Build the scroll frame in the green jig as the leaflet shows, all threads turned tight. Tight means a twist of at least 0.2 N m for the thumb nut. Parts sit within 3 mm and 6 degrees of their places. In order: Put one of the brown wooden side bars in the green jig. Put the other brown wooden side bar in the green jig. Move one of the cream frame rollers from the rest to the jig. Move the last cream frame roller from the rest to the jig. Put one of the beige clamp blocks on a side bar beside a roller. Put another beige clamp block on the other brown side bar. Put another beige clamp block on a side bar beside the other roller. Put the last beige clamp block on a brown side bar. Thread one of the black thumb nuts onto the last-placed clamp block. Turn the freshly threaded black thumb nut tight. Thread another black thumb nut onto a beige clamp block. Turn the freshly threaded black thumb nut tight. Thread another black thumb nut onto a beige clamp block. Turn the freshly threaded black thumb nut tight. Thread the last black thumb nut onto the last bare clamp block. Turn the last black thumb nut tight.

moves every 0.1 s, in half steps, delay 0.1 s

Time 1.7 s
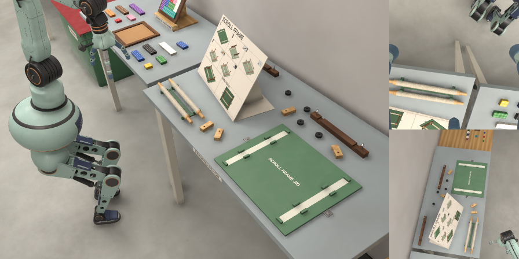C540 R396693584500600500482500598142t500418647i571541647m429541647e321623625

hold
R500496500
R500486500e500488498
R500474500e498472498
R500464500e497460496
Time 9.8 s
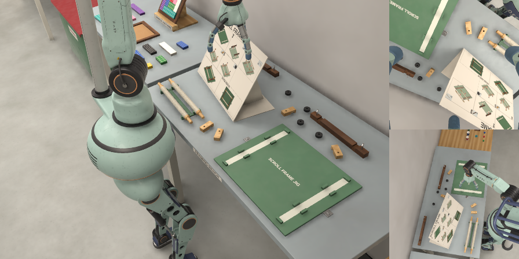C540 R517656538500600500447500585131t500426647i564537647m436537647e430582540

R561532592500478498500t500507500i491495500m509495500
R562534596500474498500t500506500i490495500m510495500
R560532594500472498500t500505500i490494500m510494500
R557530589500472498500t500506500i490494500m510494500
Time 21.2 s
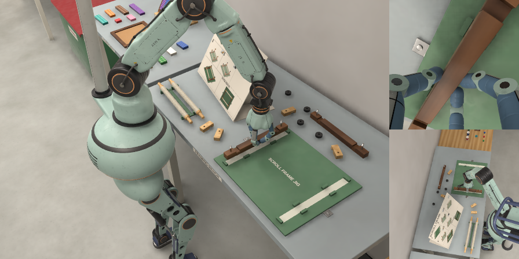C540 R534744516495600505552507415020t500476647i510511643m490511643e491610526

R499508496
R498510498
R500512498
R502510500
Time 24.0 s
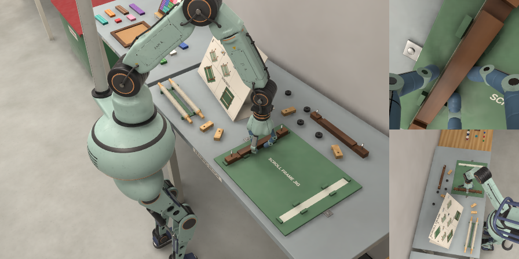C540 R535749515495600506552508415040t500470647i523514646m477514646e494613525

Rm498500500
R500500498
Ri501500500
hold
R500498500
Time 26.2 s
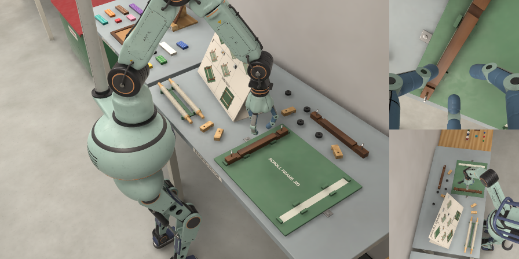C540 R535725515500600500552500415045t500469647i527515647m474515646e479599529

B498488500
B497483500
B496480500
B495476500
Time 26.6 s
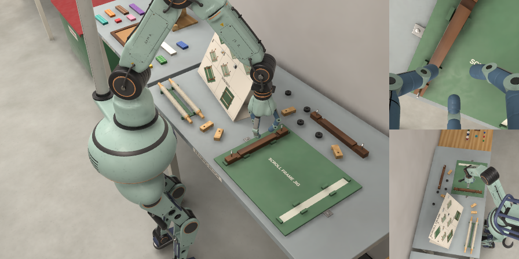C540 R537725509500600500552500415045t500469647i527515647m474515646e480599525

B495473500
B495470500
B494468500
B493465500
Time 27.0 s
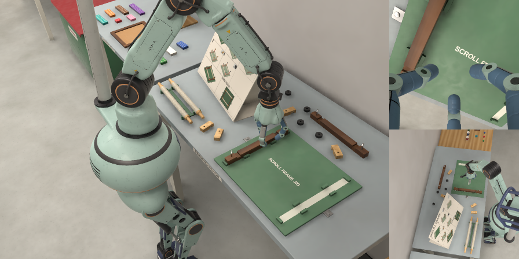C540 R542725498500600500552500415045t500469647i527515647m474515646e485599514

B493464500
B493463500
B493463500
B492462500
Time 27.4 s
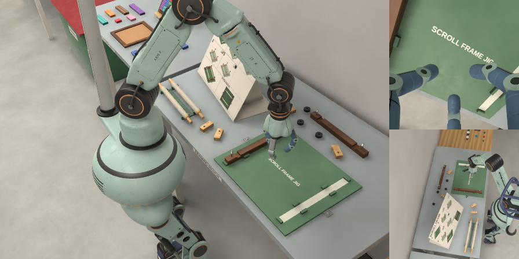C540 R547725483500600500552500415045t500469647i527515647m474515646e490599499

B492461500
B493462499
B493464499
B494467500
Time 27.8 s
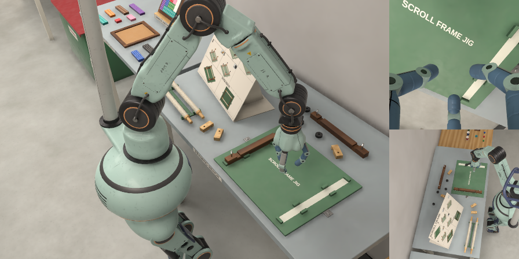C540 R553725467500600500552500415045t500469647i527515647m474515646e496599483

B494468500
B494471500
B495473500
B496477500
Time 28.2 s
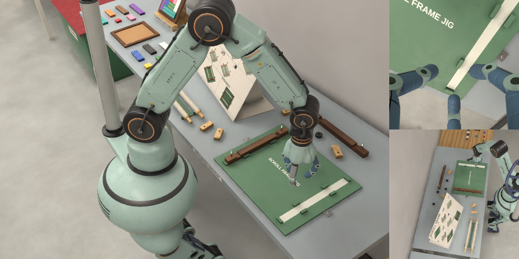C540 R558725454500600500552500415045t500469647i527515647m474515646e501599470

B496481500
B497485500
B498488500
B499492500
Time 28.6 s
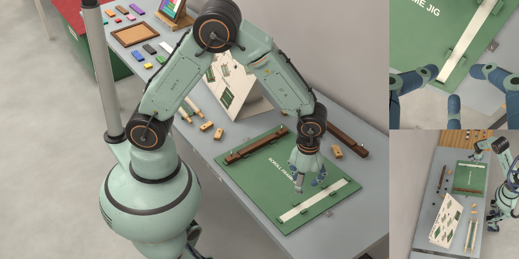C540 R561725447500600500552500415045t500469647i527515647m474515646e504599462

hold
hold
hold
hold
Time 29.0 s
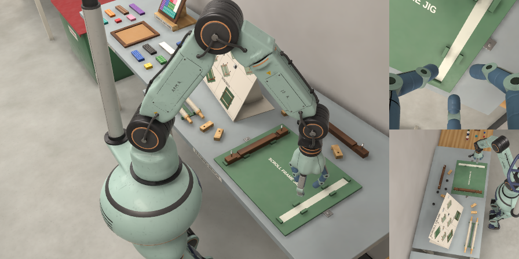C540 R561725446500600500552500415045t500469647i527515647m474515646e505599460

hold
R513502521t500496499i504502500m496502500
R527504545500496500500t500495499i505503500m495503500
R543506568500482500500
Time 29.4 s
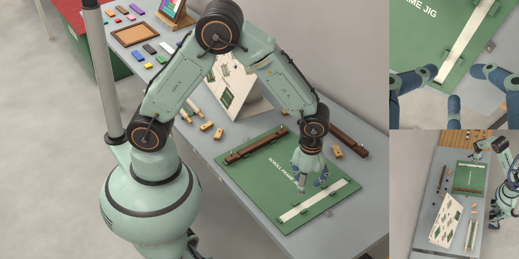C540 R563725448500600500552500415049t500467647i528516647m472516646e505599461

R552508586500466500500t500498500i502501500
R561510600500450500500
R566512607500442500500
R564510607502438500500
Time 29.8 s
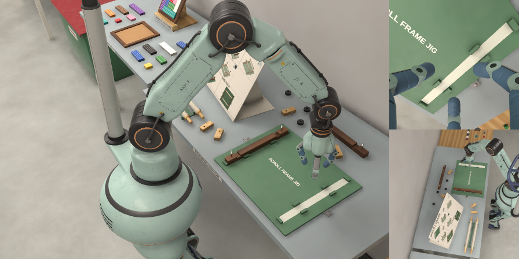C540 R575727467499600500575500433056t500464646i531518647m469518646e512604468

R561510604502436498500
R561510602502432498500
R563510603500432498500
R566510607500430498500
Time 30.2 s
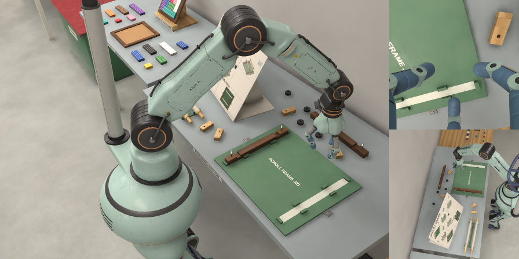C540 R588729490499600500597501476056t500464646i531518647m469518646e520613478

R569512614502428500500
R568514611502434500500
R565520605500440498500
R558528596500450498500
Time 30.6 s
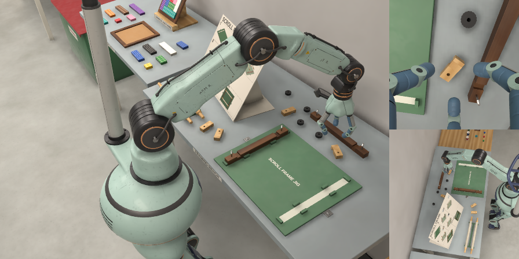C540 R603732514499600500596501527056t500464646i531518647m469518646e529628490

R549538580502462498500
R532544550502480498500
R518542525500492498500
R508526510
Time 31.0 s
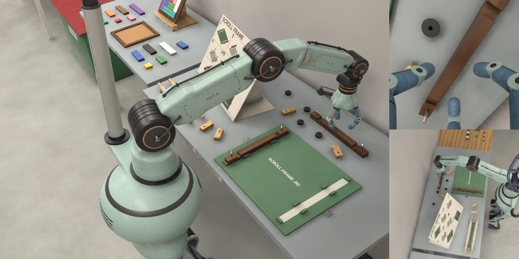C540 R611740529499600500587501549056t500464646i531518647m469518646e535648499

hold
hold
hold
R500500500
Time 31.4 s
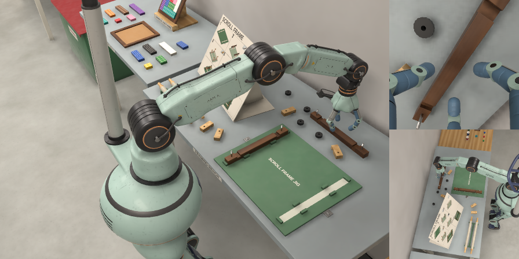C540 R612742529500600500587500549056t500464646i531518647m469518646e536652500

R500502500t500504500i496498500m504498500
R500514502t500503499i495497498m504497499
R502526502502502500500t500504500i497498500m504498500
R502530502t500504500i495497499m505497499
R502528500t500501501i500500501m501500501
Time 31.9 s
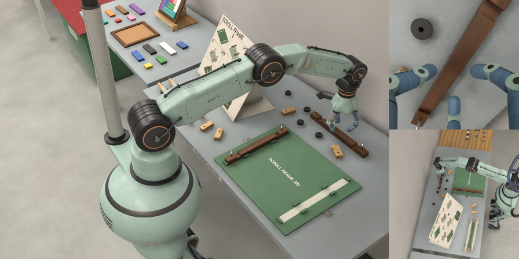C540 R612745530500600500587500549048t500467646i527516646m472516646e537654500

R500522500t500504499i495497499m505497499
R500518500t500499500i502501500m499501500
Rm498501500
Ri503502501
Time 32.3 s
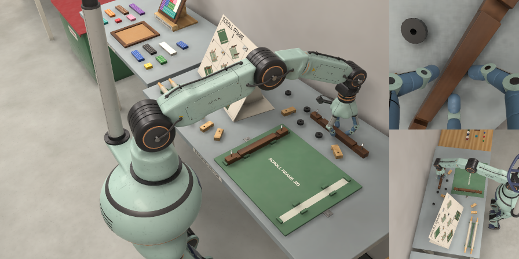C540 R612750530500600500588500548041t500471646i525514646m475514646e537657500

Rt500505501i495498501m504498501
Rt500511500i490495500m509495500
Rt500512500i489494500m510494500
Rt500511500i490494500m510494500
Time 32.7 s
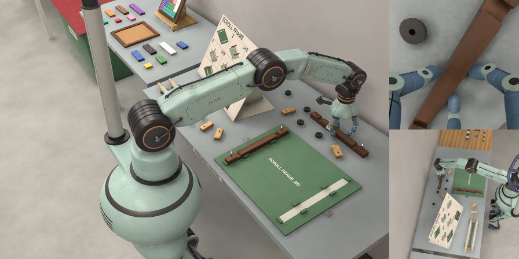C540 R612750530500600500587500548038t500474647i523514647m476514647e537657500

Rt500503498i497497498m503497498
Rt500508495i493493494m508493494
Rt500511493i489490492m511490492
Rt500512494i491491494m509491494
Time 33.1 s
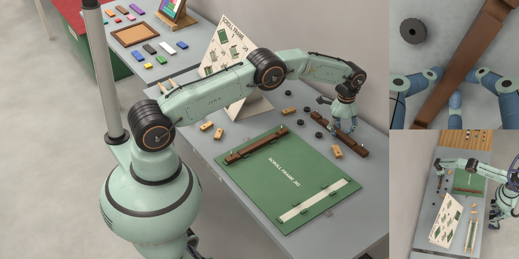C540 R612750530500600500587500548028t500476647i517512646m482512646e537657500

Rt500515494i492491496m507491496
Ri495491497m505491497
Rt500514495m504491497
R500496500i496490497
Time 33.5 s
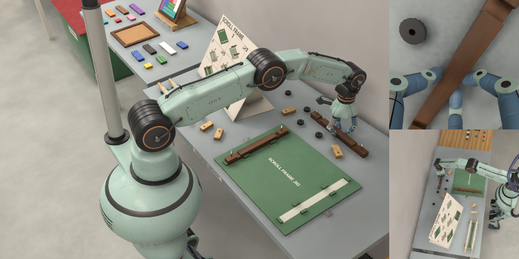C540 R612751530500600500587500548023t500476646i513511644m486511644e537657500

R500478500
R499458496t500515494i497489497m503490497
R493448483500496500500
R484446467500488500500
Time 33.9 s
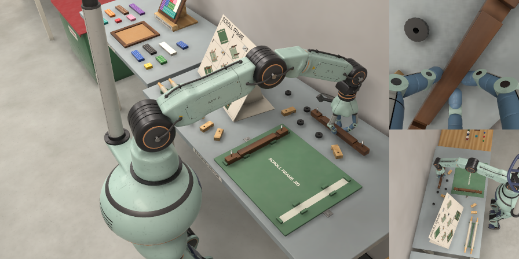C540 R612746530500600500587500548023t500476647i513510645m486510644e537654499

R468452440500472502500
R454462415497454504500i498489496m502490497
R445474395497438504500
R440484390497426504500
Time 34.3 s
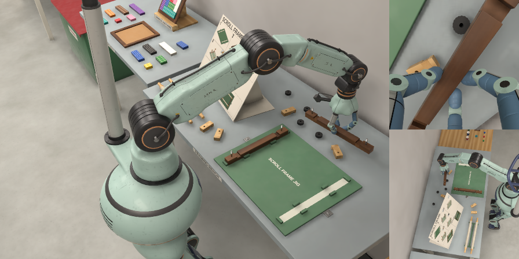C540 R606736517499600500576501565023t500475647i514510645m486510644e532636493

R437490385495418503500t500516493i499489497m501490498
R439494388496416501500
R439496388496416501500
R439496388494418501500
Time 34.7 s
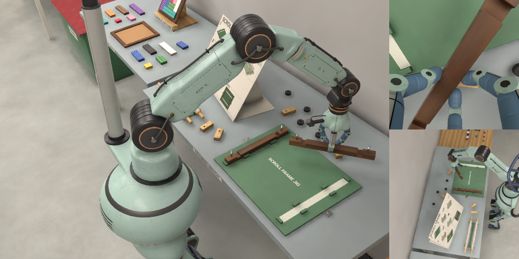C540 R593734493499600497527503596023t500475647i514510645m485510645e525620482

R439500384494418501500
R439506386496424501500
R445518399496438501500
R454528415496452499500t500515494i491493494m509493494
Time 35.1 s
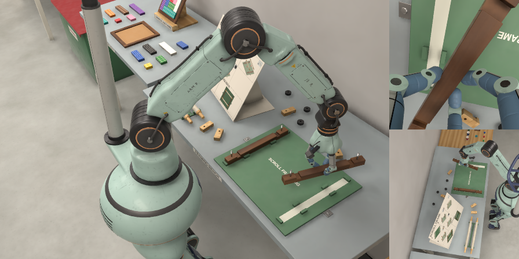C540 R580735468502600495469505595023t500475647i514510645m485510645e518610471

R471536444498472500500
R483538469498488502500
R492526488
hold
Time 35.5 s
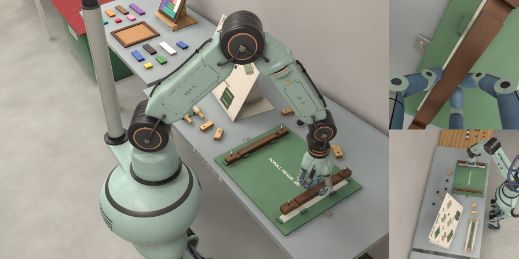C540 R573742455503600494447507585020t500476647i511511643m489511643e519611465

hold
hold
R502502500500500498500i495492497m505492497
R502506502501500494500
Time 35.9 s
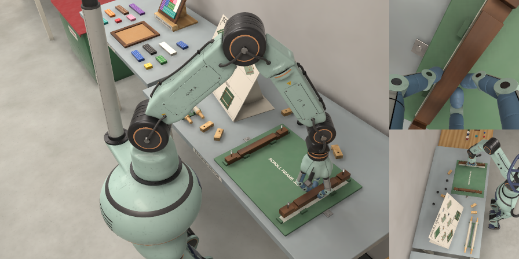C540 R572743454503600494447507585020t500476647i510511643m489511643e519611465

R501508504499502492500
R501508506499502492500
R501510504
R502510502
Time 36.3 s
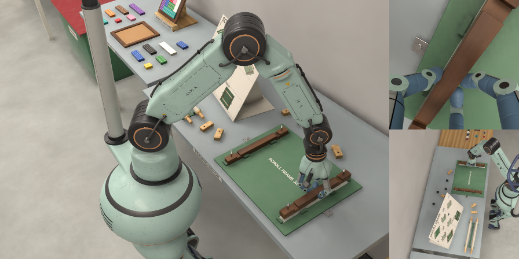C540 R573745455508599494448510585020t500476647i510511643m489511643e519611465

R500510500
R496508497
R493504495
R494504497500500502500
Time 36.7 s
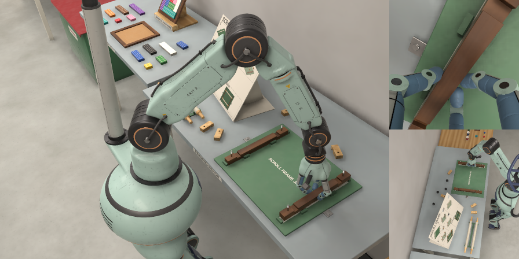C540 R573747455508599494448510585020t500476647i510511643m489511643e521612465

R498508498497500504500
R500510500497500506500
R502510500i496491496m505491496
R502508502i495492496m505493496
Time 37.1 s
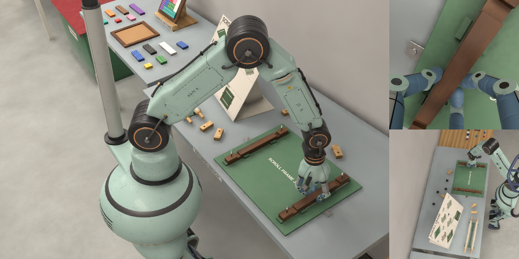C540 R572748455506600492448510585020t500476647i510511643m489511643e522614465

hold
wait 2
Rt500513495i496494497m504494497
Rt500507497i503498500m497498500
Rt500499499i511503503m489503503
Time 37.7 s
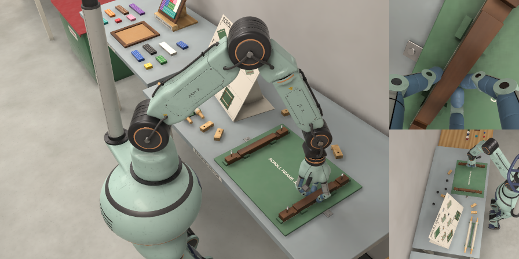C540 R572749455505600492448509585019t500476647i510511643m490511643e522614465

Rt500495500i514505504m486504504
Ri515504504m486504504
Rt500496500i510502502m490502502
Rt500499500i504500500m496500500
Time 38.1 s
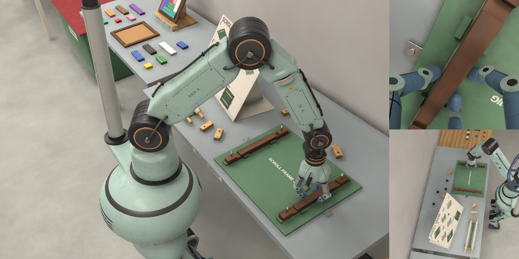C540 R572749455505600492448509585040t500472647i523515647m477515647e523615465

Ri500499500m500499500
Rt500498500i501500500m499501500
R500496500t500498500m499501500
Ri501501500
R498498500
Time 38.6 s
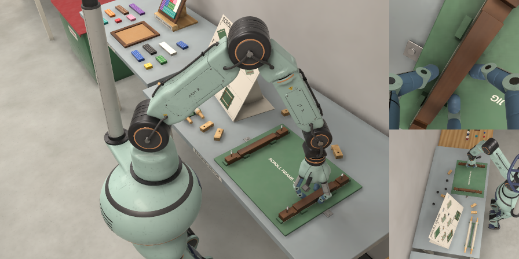C540 R572749455506600492448509585045t500469647i526515647m473515647e522614465

hold
hold
R500480500
R500458500t500496500i504502500m496502500
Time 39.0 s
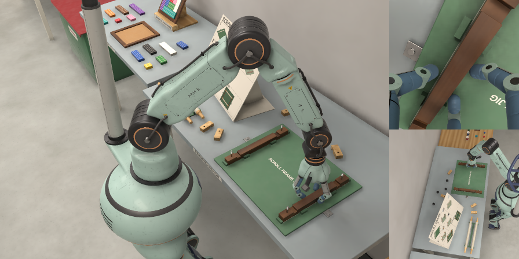C540 R572749455505600492448509585046t500469647i527515647m473515647e522614465

R492450511
R479456525
R463462548500494500500
R449470572500488500500
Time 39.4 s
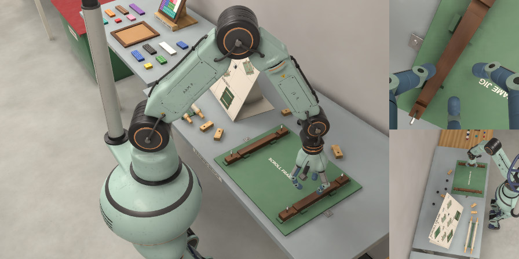C540 R569739459506600492448510585053t500465647i530517647m470517647e516608467

R435480590502482502500
R425486601502476502500
R421492604502472502500
R420496606504468503500
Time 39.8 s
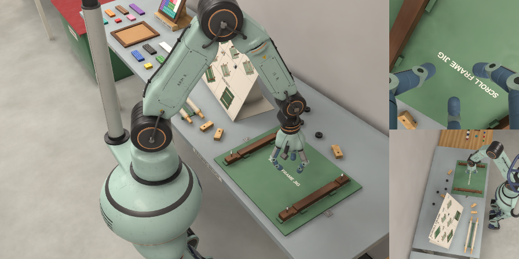C540 R554734478507600493436509576054t500465647i530518647m469517647e506600476

R420502606504466503500
R422504606502464502500
R422506606501464504500
R422506606503462505500
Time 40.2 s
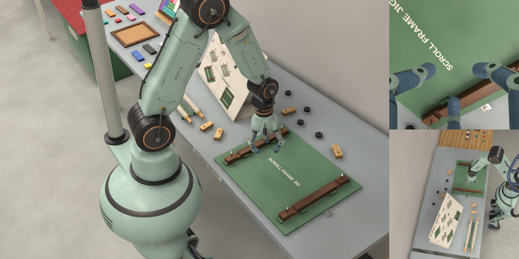C540 R537735500507600496419508557054t500465647i530518647m469517647e497596486

R420506606503460505500
R420504606503460505500
R420502608503460505500
R420500606501460504500
